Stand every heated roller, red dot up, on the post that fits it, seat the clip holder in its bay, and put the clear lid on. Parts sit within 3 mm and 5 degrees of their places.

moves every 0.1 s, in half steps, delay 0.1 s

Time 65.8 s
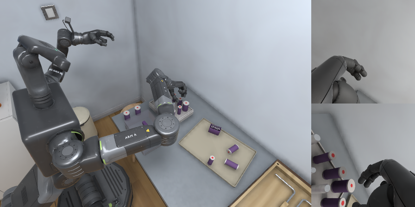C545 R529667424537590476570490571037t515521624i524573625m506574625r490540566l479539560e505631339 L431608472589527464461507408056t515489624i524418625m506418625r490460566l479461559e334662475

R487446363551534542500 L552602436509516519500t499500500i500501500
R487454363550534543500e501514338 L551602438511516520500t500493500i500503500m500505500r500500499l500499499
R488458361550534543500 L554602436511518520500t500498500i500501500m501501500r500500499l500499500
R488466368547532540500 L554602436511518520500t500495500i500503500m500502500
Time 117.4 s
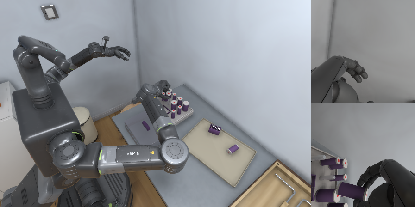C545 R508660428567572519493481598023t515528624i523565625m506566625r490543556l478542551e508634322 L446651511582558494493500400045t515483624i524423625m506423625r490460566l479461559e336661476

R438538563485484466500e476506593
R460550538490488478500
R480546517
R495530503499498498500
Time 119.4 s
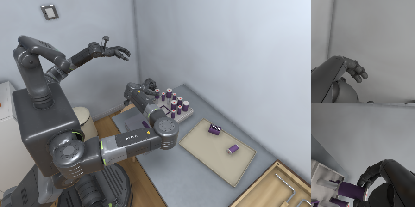C545 R495671443579559519478498598023t515528624i523566625m506566625r490543556l478542551e504636343 L446651511582557494493500400045t515483624i524423625m506423625r490460566l479461559e336661476

R501510498
R501510496
R501512496
R501510496
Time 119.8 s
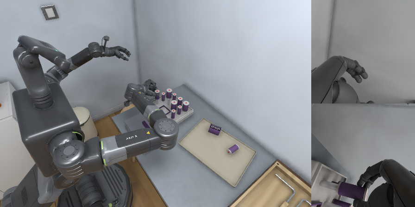C545 R495673443578559519478498597023t515528624i523566625m506566625r490543556l478542551e503637343 L446651511582558494493500400045t515483624i524423625m506423625r490460566l479461559e336661476

hold
R499500498
hold
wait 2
R499508498
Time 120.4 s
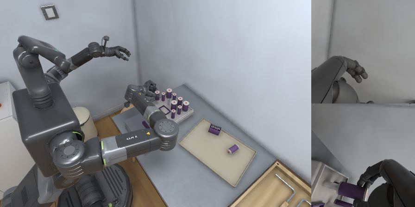C545 R495674443578559519478498598023t515528624i523566625m506566625r490543556l478542551e503638343 L446651511582557494493500400045t515483624i524423625m506423625r490460566l479461559e336661476

R499522498
R501534498
R501536498e498518501
R499534498e498516501
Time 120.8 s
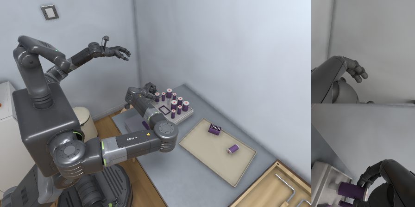C545 R495679443578559519478498598023t515528624i523565625m506566625r490543556l478542551e503641343 L446651511582558494493500400045t515483624i524423625m506423625r490460566l479461559e336661476

R499528498t501509498i500496499m499497500e498514501
R501516498t500503500i500499500m500499500
Rt500499500i500501500m500501500
Rt500499500i500501500
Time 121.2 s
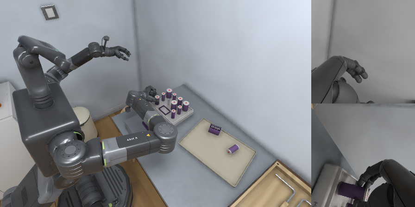C545 R495684443578559519478498597024t515527625i524566626m506567625r490543556l478542551e503644343 L446651511582557494493500400045t515483624i524423625m506423625r490460566l479461559e336661476

R499498496t500498500i500502500m500502500
Rt500498500i500503500m500503500
Rt500495500i500506500m500506500r500499501l500499501
Rr500499502l500500503
Rm500503500r500498506l500499503
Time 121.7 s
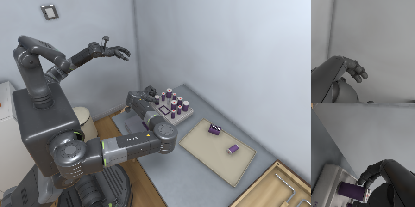C545 R495685443578559519478498597034t515523625i524571625m506572625r490542556l478541552e503644343 L446651511582558494493500400045t515483624i524423625m506423625r490460566l479461559e336661476

Rr500499504l501498506
Rr500497504
Rr500498503l500500503
Rr500499503l500500502
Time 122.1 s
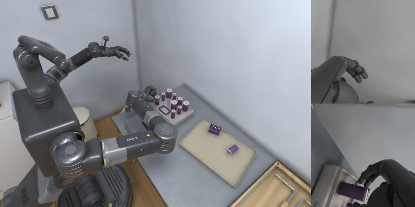C545 R495685443578559519478498597037t515521625i524573626m506573625r490540562l479539557e503644343 L446651511582557494493500400045t515483624i524423625m506423625r490460566l479461559e336661476

Rr500500502
Rr500500502
Rr500501502l501500501
R501490498
R501476498
R501460496502502501500
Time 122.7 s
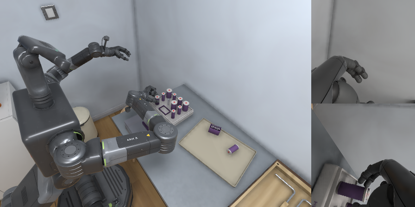C545 R495684443578559519478498597038t515520625i524573626m506573625r490540566l479539560e503644343 L446651511582558494493500400045t515483624i524423625m506423625r490460566l479461559e336661476

R504450493503504503500
R516450486505512510500
R533462472512524518500
R552474457519536526500t500498500i500502500m500502500e511504462
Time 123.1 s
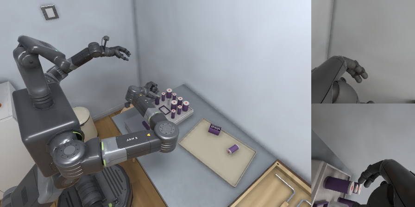C545 R497675441577562517483494598038t515520625i524573626m506573625r490540566l479539560e504640341 L446651511582557494493500400045t515483624i524423625m506423625r490460566l479461559e336661476

R568484443526546532500e513514448
R579488435531552536500e513520441
R582494432533556537500e509528440
R582496430534556535500e507528440
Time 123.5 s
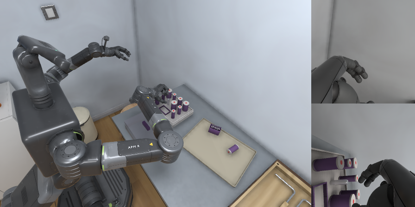C545 R511673430564576507518476595041t515519624i524575626m506575625r490540566l479539560e506642332 L446651511582558494493500400045t515483624i524423625m506423625r490460566l479461559e336661476

R582498430536556533500e503526440
R585504427539556532500e501528438
R585504427539556530500e499526439
R584508424540556528500e496526441
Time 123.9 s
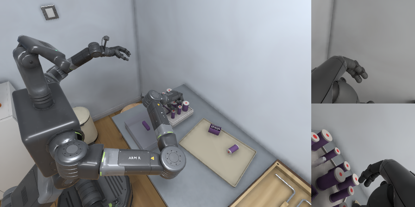C545 R527674416547588506559463572041t515519624i524575626m506575625r490540566l479539560e507648319 L446651511582557494493500400045t515483624i524423625m506423625r490460566l479461559e336661476

R584508424540556526500e493522444
R584510424541556522500e491522445
R584512424544556519500e490522449
R585514422545556517500
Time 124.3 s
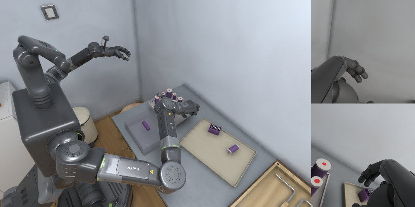C545 R543676402535592517586461533041t515519624i524575626m506575625r490540566l479539560e506652307 L446651511582557494493500400045t515483624i524423625m506423625r490460566l479461559e336661476

R583516422546556515500
R583516422545556511500
R580520423545558509500e487520471
R580520423546558507500
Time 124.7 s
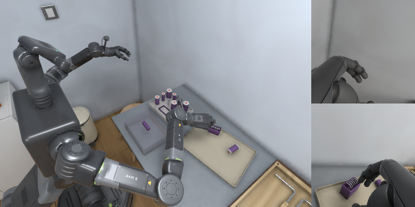C545 R560679387536588532593467486041t515519624i524575626m506575625r490540566l479539560e503657299 L446651511582558494493500400045t515483624i524423625m506423625r490460566l479461559e336661476

R577522426546558505500
R577526426545560502500
R577528426544560498500e492524506
R571530433542556498500e494520513
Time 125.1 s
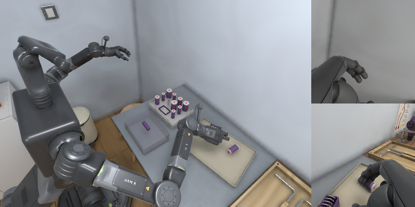C545 R576684373548577542579483442041t515519624i524575626m506575625r490540566l479539560e501662296 L446651510582558494493500400045t515483624i524423625m506423625r490460566l479461559e336661476

R563530441538552496500
R549530454530542496500
R532528470518528497500
R518520482509516498500
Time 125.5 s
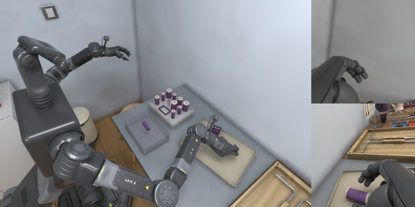C545 R589690362563566541556499417041t515519624i524575626m506575625r490540566l479539560e500666299 L446651510582558494493500400045t515483624i524423625m506423625r490460566l479461559e336661476

R504508493504506499500
hold
R499496498
hold
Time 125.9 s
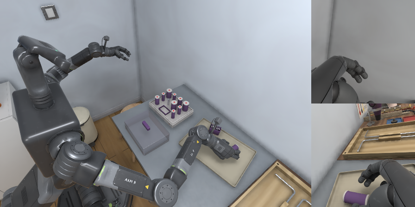C545 R590692360565564540552501415041t515519624i524575626m506575625r490540566l479539560e499667300 L446651510582558494493500400045t515483624i524423625m506423625r490460566l479461559e336661476

hold
hold
R498498499
R498498501
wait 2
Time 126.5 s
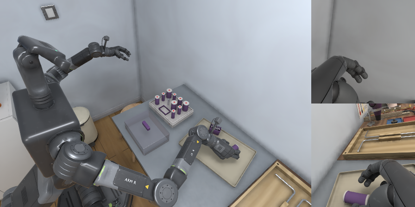C545 R590692361565564540552501415041t515519624i524575626m506575625r490540566l479539560e499667300 L446651510582558494493500400045t515483624i524423625m506423625r490460566l479461559e336661476

hold
R499514498500502500500
R499530496499502498500t500503500i500497500m500498500
R499542496t501505500i500498500m500499500
R499538498t501509498i500496499m500497499r500500498l500500498
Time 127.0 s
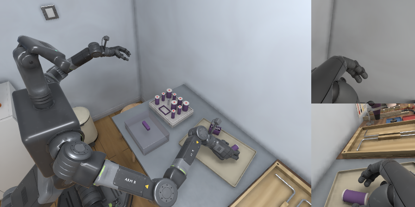C545 R590695360566564539551500414041t515519624i524575626m506575625r490540566l479539560e499669301 L446651511582558494493500400045t515483624i524423625m506423625r490460566l479461559e336661476

R498524499t500501500i500499500m500500501r499500500l500499500
Rt500498500m500499500r500500501
Rm500499501r500500501l500500501
Rt500501500i500498500m500498500
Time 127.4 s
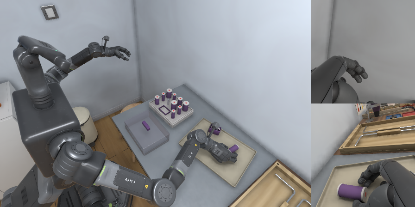C545 R590701360566564539551499414034t515523624i524572625m506573625r490540566l479539559e497671301 L446651510582558494493500400045t515483624i524423625m506423625r490460566l479461559e336661476

Rt500504500i500495500m500495500
Ri500495500m500495500
Rt500504500i500495500m500495500
Rt500503500i500495500m500495500
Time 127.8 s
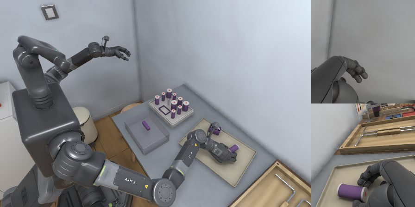C545 R590701360566564539551499414028t515525624i524568625m506569625r490540566l479539560e498671301 L446651511582558494493500400045t515483624i524423625m506423625r490460566l479461559e336661476

Rt500503500m500495500
Ri500499499m500499499
Rt500507498i499498499m500498499r500501498l500500498
Rt501510497i499497498m500497498r500500497l501500497
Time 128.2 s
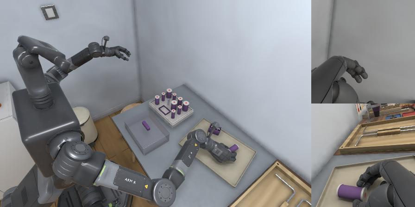C545 R590701360566564539551499414025t515526625i524565626m507566626r490540566l479539560e498671301 L446651511582558494493500400045t515483624i524423625m506423625r490460566l479461559e336661476

Rt500507498i499497499m500498499r500500497
Rt500507499i500495499m500496499r500500497l501501497
Rr500500497
Rr500500497l500500498
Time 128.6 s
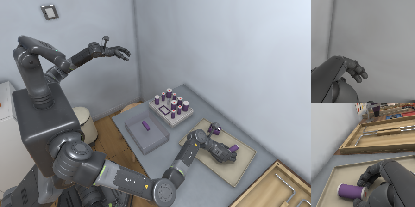C545 R590701360566564539551500414024t515527624i524566625m507567625r490540563l479539556e498671301 L446651511582558494493500400045t515483624i524423625m506423625r490460566l479461559e336661476

Ri499496499r500500497l500500498
hold
Rt501508498r500501498l500501498
R498490499
